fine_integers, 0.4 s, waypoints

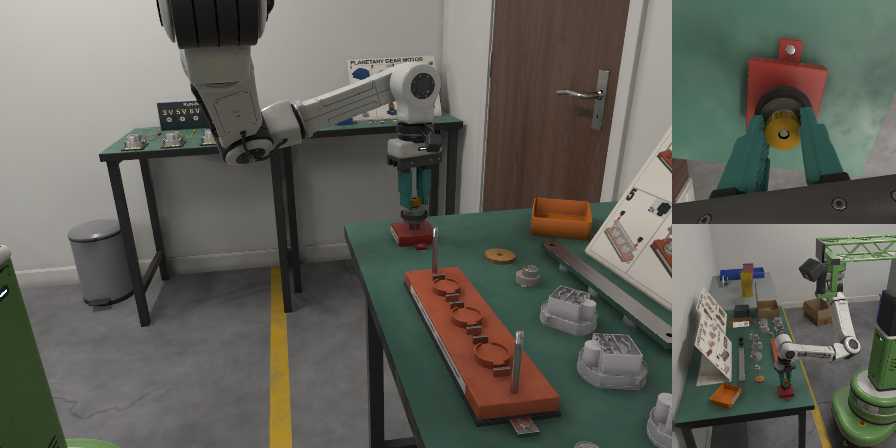R 640 319 84, 0 0 -100, -95 -33 0, 29. Base. Camera 408 -632 411, 7 93 -36, 99 -9 -4
64027,31903,8427,-25552,18220,28,2873,0,0,0

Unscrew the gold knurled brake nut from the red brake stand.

63971,31804,8382,-30312,8150,32,32,29,-5,-1
